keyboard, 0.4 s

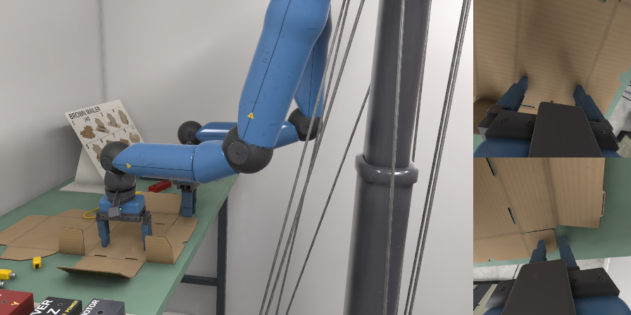R -125 456 1168, -2 100 -9, 15 9 98, 29. L -255 462 967, 2 99 16, 99 0 -11, 94. Base. Camera 478, 1 24 97, 100 -3 0

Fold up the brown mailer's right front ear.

R> a2 f10 s7 B 0 0 -0.1
